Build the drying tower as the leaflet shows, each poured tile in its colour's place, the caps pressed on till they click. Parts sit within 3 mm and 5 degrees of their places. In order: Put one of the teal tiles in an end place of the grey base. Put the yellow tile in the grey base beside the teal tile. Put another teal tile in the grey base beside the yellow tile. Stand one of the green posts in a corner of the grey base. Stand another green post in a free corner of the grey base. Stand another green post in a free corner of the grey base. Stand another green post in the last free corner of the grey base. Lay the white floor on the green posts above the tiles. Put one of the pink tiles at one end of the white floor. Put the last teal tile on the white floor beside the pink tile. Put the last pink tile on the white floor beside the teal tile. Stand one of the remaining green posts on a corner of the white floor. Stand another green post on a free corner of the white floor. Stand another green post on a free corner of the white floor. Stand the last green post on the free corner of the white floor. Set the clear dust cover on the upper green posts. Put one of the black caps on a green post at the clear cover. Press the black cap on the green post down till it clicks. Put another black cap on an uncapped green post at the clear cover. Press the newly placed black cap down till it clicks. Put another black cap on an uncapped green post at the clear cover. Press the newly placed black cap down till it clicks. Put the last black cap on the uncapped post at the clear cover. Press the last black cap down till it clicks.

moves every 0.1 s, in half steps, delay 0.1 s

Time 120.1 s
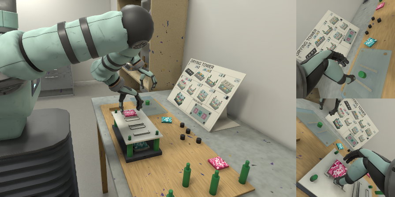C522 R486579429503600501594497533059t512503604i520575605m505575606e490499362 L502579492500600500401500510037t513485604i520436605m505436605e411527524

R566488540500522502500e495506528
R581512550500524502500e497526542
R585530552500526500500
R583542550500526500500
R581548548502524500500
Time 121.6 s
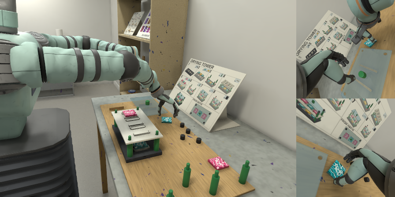C522 R527601455500600499600500491059t512503604i520575605m505575606e482529390 L502579492500600500401500510037t513485604i520436605m505436605e411527524

R498536496t500503500i500497500m500497500
R498528498502500500500t500505500i500495500m500495500
R498510498t500505500i500495500
Rt500505500i500495500m500495500
Rt500505500i500495500m500495500
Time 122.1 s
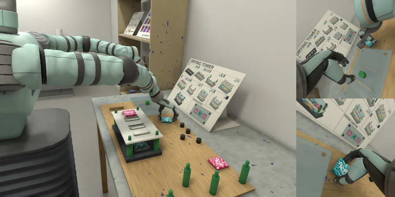C522 R527607455500600500600500491050t512508604i520570605m505572605e481533391 L502579492500600500401500510037t513485604i520436605m505436605e411527524

Ri500495500m500495500
Rt500499500i500501500m500495500
Ri500501500m500495500
Rm500495500
Rm500494500
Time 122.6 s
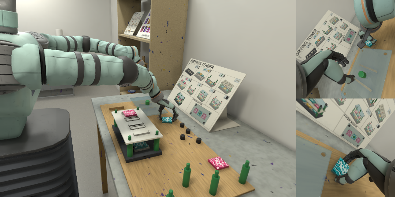C522 R527607455501600500600499491049t512507604i520569605m505569606e481533391 L502579492500600500401500510037t513485604i520436605m505436605e411527524

Rt500502500i500499500m500499499
Rt501509500i500496500m500496499
Rt501517498i499492499m500493498
R498496496t501520497i499490499m500490498
R498496496
Rt501520497i499489499m499488498
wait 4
R496496496
hold
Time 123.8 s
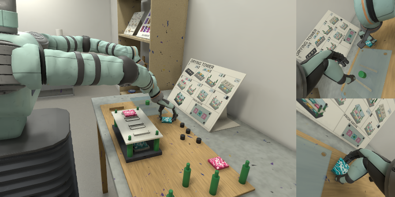C522 R527607455500600500600500491045t512510605i520567605m505567605e481533390 L502579492500600500401500510037t513485604i520436605m505436605e411527524

hold
R497478494
R493460491500498500500
R480442478500494500500e523446472
R468430464500490500500e530424453
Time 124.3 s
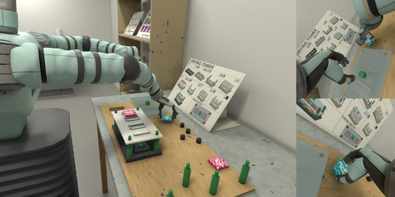C522 R525602453500600501600500492045t512510605i520567605m505567605e485526386 L502579492500600500401500510037t513485604i520436605m505436605e411527524

R458430449500486500500
R449436440500482502500
R443444433498480502500
R439452431498480502500
R436458428498478502500
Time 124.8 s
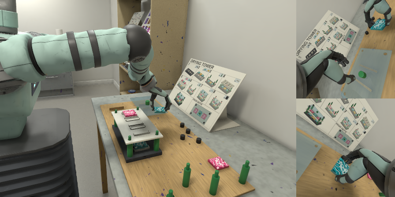C522 R513585438501600501600499508045t512510605i520567605m505567605e491506367 L502579492500600500401500510037t513485604i520436605m505436605e411527524

R436464426498478502500
R434472424498478502500
R434482426498478502500
R437496430500480502500
R447508440500482502500
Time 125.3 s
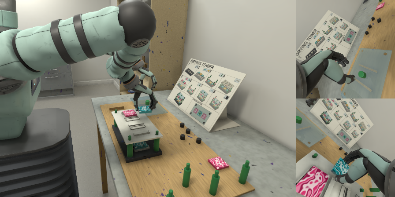C522 R495578419501600501596499528045t512510605i520567605m505567605e492499347 L502579492500600500401500510037t513485604i520436605m505436605e411527524

R466518460498488502500
R484524480498494502500
R493516493
hold
hold
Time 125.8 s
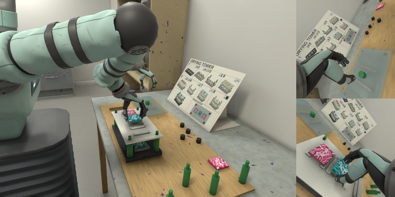C522 R489583411500600500593500536045t512510605i520567605m505567605e492502343 L502579492500600500401500510037t513485604i520436605m505436605e411527524

Rt500520497m500490498
hold
hold
R500498500
R500498502
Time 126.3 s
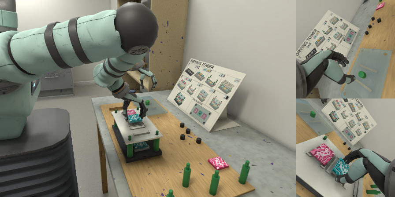C522 R489583412500600500593500536045t511510605i520567605m505567606e492502343 L502579492500600500401500510037t513485604i520436605m505436605e411527524

hold
hold
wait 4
R496504500500502496500
R496508500503504494500
R498508500
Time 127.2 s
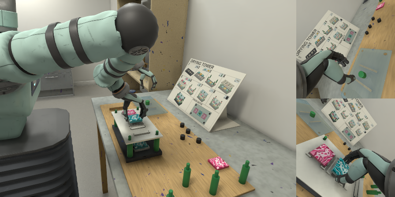C522 R489584412502600501594498534045t511510605i520567605m505567606e493503345 L502579492500600500401500510037t513485604i520436605m505436605e411527524

R498508498
R498504498
hold
hold
Rt501510499i500495500m500495499
R498496498t501500500i500499500m500499500
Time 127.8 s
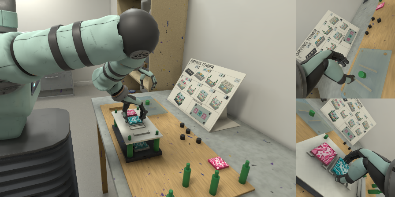C522 R489586412502600501594498534046t512509604i520568606m505568606e493504346 L502579492500600500401500510037t513485604i520436605m505436605e411527524

Rt500499500i500501500m500501500
Rt500499500i500502500m500502500
R498494500t500499500i500503500m500503500
R498490500t500498500i500503500m500503500
R500478498t500495500i500506500m500506500e494480499
R505466494e491472491
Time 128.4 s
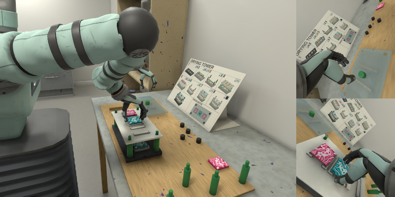C522 R489583412502600501594498534056t512505605i520573606m505573606e493502345 L502579492500600500401500510037t513485604i520436605m505436605e411527524

R526462485t501497500e490478465
R549464473498500500500t501499500
R570476466t501500500
R585492459
R588506456500498500500
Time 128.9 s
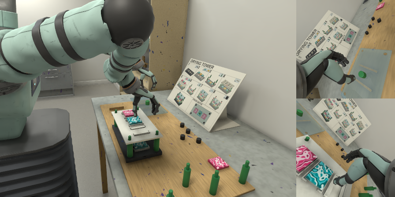C522 R507577404502600500594498535060t513503605i520575606m505575606e490499331 L502579492500600500401500510037t513485604i520436605m505436605e411527524

R588512456
R587518458500500500500
R585522459500500500500
R585524459
R585526459e504520498
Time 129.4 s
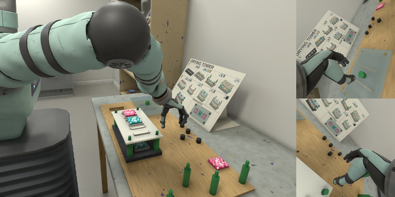C522 R529583394501600500594499535060t513503605i520575606m505576606e489505321 L502579492500600500401500510037t513485604i520436605m505436605e411527524

R583528459500500500500
R583530461
R581534461
R581536463500498498500
R575538464
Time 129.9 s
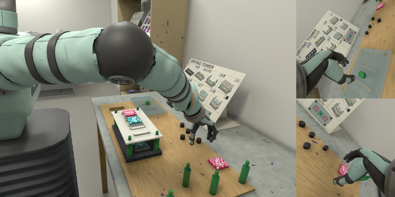C522 R553593383500600500593500536060t513503605i520575606m505576606e491512323 L502579492500600500401500510037t513485604i520436605m505436605e411527524

R566538469
R542534481
R519526490500500500500
R504512496
R498502502
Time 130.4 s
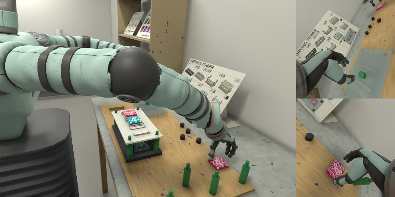C522 R564601377500600500593500536060t513503605i520575606m505576606e493520327 L502579492500600500401500510037t513485604i520436605m505436605e411527524

hold
hold
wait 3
R496496502
hold
hold
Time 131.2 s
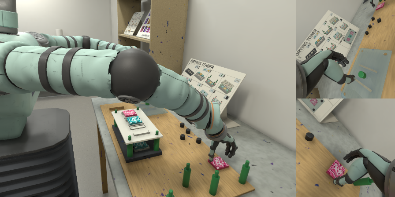C522 R564601378500600500593500536060t513503605i520575606m505576606e493520328 L502579492500600500401500510037t513485604i520436605m505436605e411527524

R496496500
hold
R496508500
R496526500
R496530500t500505500i500496500m500495500
R496518502
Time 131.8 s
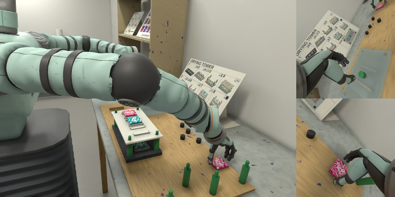C522 R564606378500600500593500536058t513504605i520575606m505575606e493523329 L502579492500600500401500510037t513485604i520436605m505436605e411527524

R496506500m500495500
Rt500504500i500496500m500495500
Rt500504500i500496500m500495500
Rt500504500i500496500m500495500
R498496500t500499500i500501500m500494500
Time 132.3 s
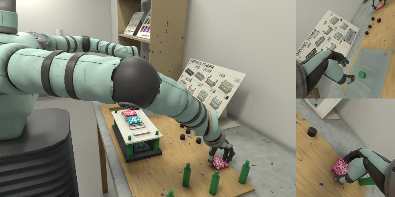C522 R564607378500600500593500536048t513509605i520569606m505570606e493524329 L502579492500600500401500510037t513485604i520436605m505436605e411527524

Ri500501500
Rt500507500i500497500m500497499
Rt501516498i499492499m500495498
Rt501523497i499490499m500492498
R492488499t501520497e501490506
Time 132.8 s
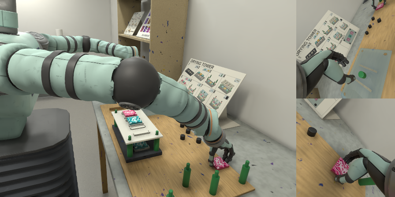C522 R564607378500600500593500536045t513510605i520568605m506568605e493524329 L502579492500600500401500510037t513485604i520436605m505436605e411527524

R488472501t501521497i499489499m500490498
R473456507
R448442514
R429436518
R417438521
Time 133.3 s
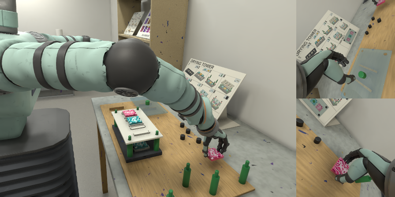C522 R552594381501600500593499536045t513511605i520568606m506568605e491513323 L502579492500600500401500510037t513485604i520436605m505436605e411527524

R411444524
R409450524
R407454524
R405456525e487466492
R405460525
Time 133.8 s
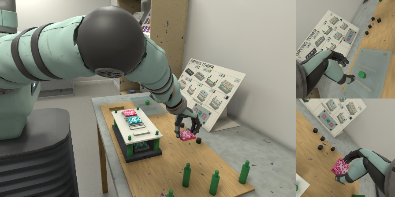C522 R529582387501600500593499536045t513511605i520568606m506568605e486503315 L502579492500600500401500510037t513485604i520436605m505436605e411527524

R402466527
R400472527
R398478527
R405494525
R415514522
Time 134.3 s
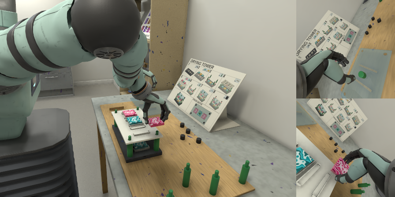C522 R503577394501600500593499536045t513511605i520568606m506568605e486499319 L502579492500600500401500510037t513485604i520436605m505436605e411527524

R438526515
R469532507e517516528
R490524503500500502500
R494510499
hold
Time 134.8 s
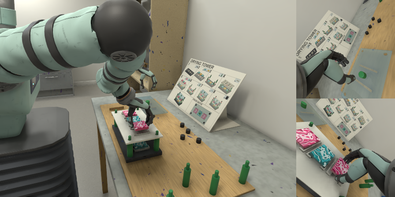C522 R495584396500600500593500536045t513511605i520568606m506568605e489502325 L502580492500600500401500510037t513485604i520436605m505436605e411526523

hold
hold
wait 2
R500496498
hold
hold
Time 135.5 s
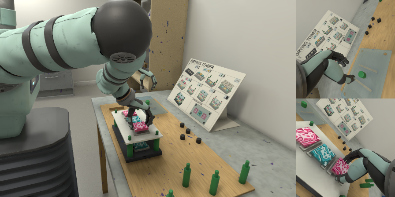C522 R495583396500600500593500536045t513511605i520568606m506568605e489502325 L502579492500600500401500510037t513485604i520436605m505436605e411526523

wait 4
R498502498502500498500
R496508498502500496500
R496508500
R498506500
hold
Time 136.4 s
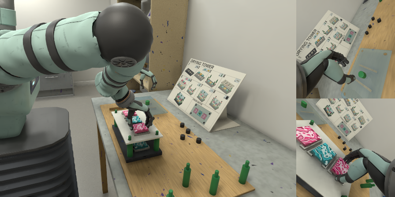C522 R495585396501600501593498536045t513511605i520568606m506568605e490504325 L502579492500600500401500510037t513485604i520436605m505436605e411526523

hold
R498498498
hold
Rt501515498i500492499m499492499
R498496500t500505500i500497500m500497500
Rt500499500i500501500m500501500
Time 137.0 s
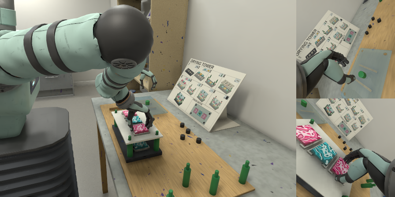C522 R495586396501600501593498536046t513510605i520568606m506568606e490504325 L502579492500600500401500510037t513485604i520436605m505436605e411526523

Rt500499500i500501500m500501500
Rt500499500i500502500m500502500
R498494500t500498500i500503500m500502500
R498490498t500494500i500506500m500506500
R498478496i500505500
R503468492t500502500i500497500m500496500
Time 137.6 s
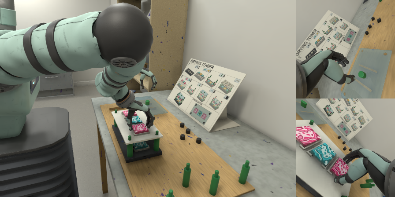C522 R495583396501600501593498536059t512504605i520575606m506575606e489503324 L502579492500600500401500510037t513485604i520436605m505436605e411526523

R521464472500496500500t500510500i500490500m500488500
R542464448500492500500i500489500
R556476432500490500500t500510500i500494500m500494500
R563490423500488500500t500503499i500495499m500496499
R565500421500488500500t500503500i500497500e453498436
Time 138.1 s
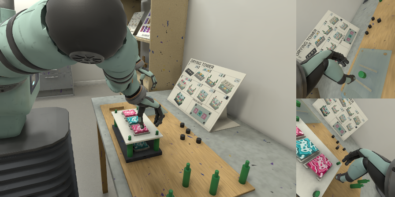C522 R507577382501600501590499543035t513515605i520564606m506563606e478500305 L502579492500600500401500510037t513485604i520436605m505436605e411526523

R565504421498488500500t500501499m500497499
R565508423498488500500t501507499i499496500m500496499
R563514425500488500500t500502500i500498500m500499500
R559522428500488500500i500500499m500501501
R554524436498490500500i500502500m500502501
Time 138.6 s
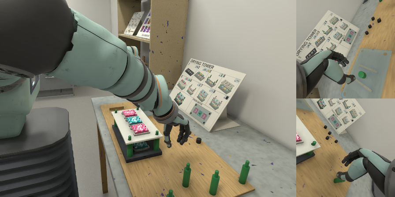C522 R526581361500600501585500553029t513518604i520560605m506560605e469501294 L502579492500600500401500510037t513485604i520436605m505436605e411526523

R535526458498492500500
R516524480
R505512493
hold
hold
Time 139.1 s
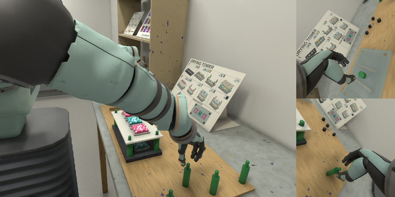C522 R531586355500600500583500556031t513518605i520562605m506561606e470503294 L502579492500600500401500510037t513485604i520436605m505436605e411526523

hold
hold
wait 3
R496526502
R496554504
R498560502
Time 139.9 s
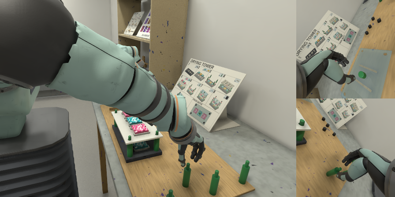C522 R531591355500600500583500556031t513518605i520562605m506561606e473505296 L502579492500600500401500510037t513485604i520436605m505436605e411526523

R498550500500498498500t500503500i500497500m500497500
R498530502t500506500i500495500m500494500
R498510502i500495500
R496500500t500505500i500495500m500494500
Rt500504500i500495500m500494500
